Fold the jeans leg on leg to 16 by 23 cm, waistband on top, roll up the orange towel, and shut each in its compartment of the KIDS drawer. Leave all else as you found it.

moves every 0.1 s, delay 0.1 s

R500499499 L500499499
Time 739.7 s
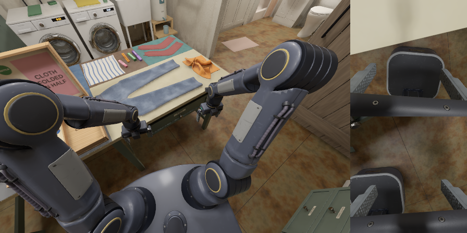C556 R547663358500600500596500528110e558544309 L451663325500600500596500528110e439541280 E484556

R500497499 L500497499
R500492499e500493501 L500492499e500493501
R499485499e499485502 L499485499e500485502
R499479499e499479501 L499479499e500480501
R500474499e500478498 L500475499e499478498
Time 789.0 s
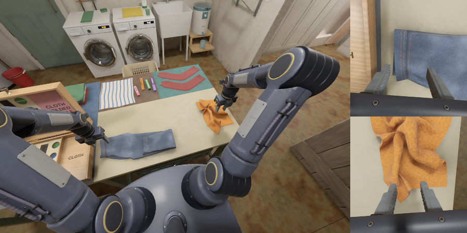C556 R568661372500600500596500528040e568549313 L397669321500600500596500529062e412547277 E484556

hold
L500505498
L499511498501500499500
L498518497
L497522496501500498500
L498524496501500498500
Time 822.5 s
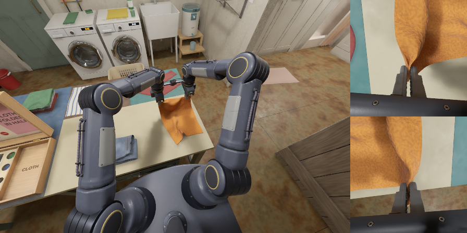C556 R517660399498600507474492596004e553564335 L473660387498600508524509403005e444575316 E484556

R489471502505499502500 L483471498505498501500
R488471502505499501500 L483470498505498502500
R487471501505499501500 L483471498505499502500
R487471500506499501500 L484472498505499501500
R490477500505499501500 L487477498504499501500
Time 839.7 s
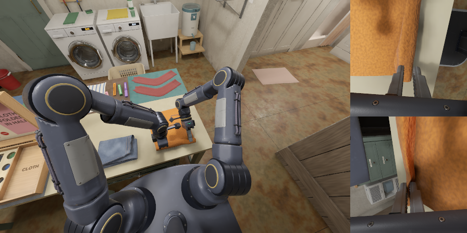C556 R523684330522561424484579559004e549586349 L481673321500600499528499404015e439553297 E484556

R500499499499500500511
hold
R500500499500500500500
hold
hold
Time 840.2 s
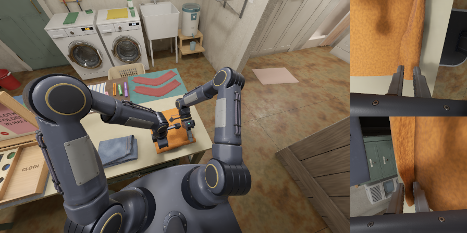C556 R523684330522561424484579559015e550586349 L481673321500600499527499404015e439553297 E484556

hold
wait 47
R499497501
R498495503
R497491507501499500500
R496488510501499501500
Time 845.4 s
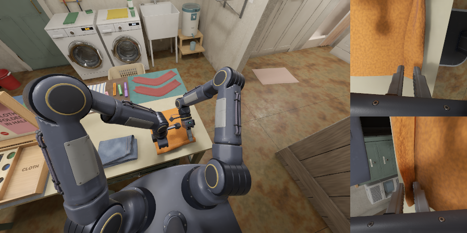C556 R522683331522561424484579559015e549585349 L481673321500600499527499404015e439553297 E484556

R496488512502500501500
R496488512504500501500
R497491507508500502500
R497493504514500504500
R498494501517500505500
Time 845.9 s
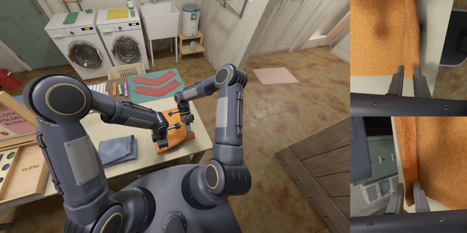C556 R521677337521566428482575564015e550580346 L481673321500600499527499404015e439553297 E484556

R498494501517500505500
R498495501517500505500
R497495500517500505500
R497495498517500505500
R496495496518500505500
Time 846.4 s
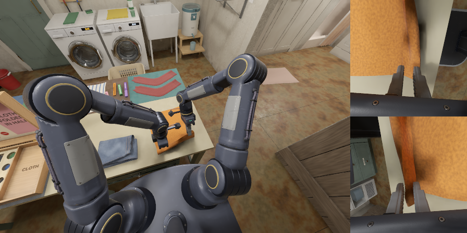C556 R520675338514587453476549584015e555565336 L481673321500600499527499404015e439553297 E484556

R497496495517500505500
R498496494517500505500
R498497491517500505500
R498497489517500505500
R498498489515500504500
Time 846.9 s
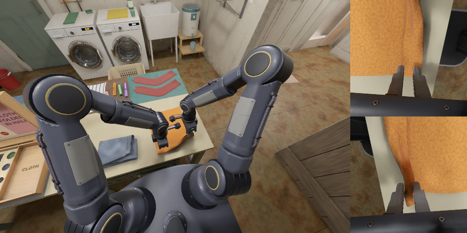C556 R518673335505598483473518594015e557553323 L481673321500600499527499404015e439553297 E484556

R499499490511500503500
R499499493506500502500
hold
hold
hold
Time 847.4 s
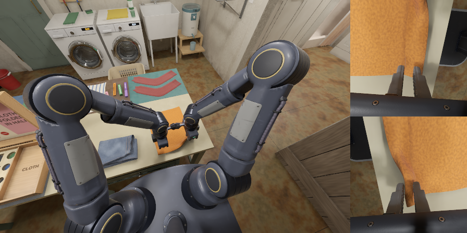C556 R518673332500600500472500596015e556547316 L481673321500600499527499404015e439553298 E484556

hold
R500500499500500500492 L499499499500500500540
R500500499500500500492 L499499499500500500540
R499499499500500500492 L500500499501500500540
R499499499 L500500499501500500540
L500499499500500500537
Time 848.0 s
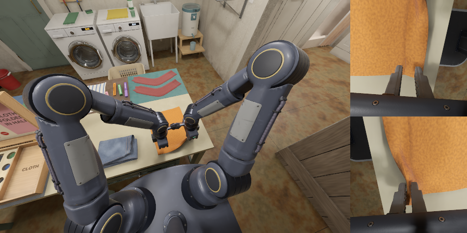C556 R518673332500600499472500596006e556547316 L481673321500600499527500404028e439553297 E484556

hold
hold
hold
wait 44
R501500498 L499500498
R502502496 L499502496
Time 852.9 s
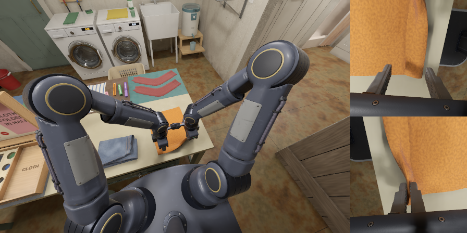C556 R518673332500600499472501596006e556547316 L481673321500600499527499404058e439553297 E484556

R504505494 L499504495501500499500
R506508491 L499506493
R508510490 L498508493
R509511490 L497511494
R509511490 L498511496
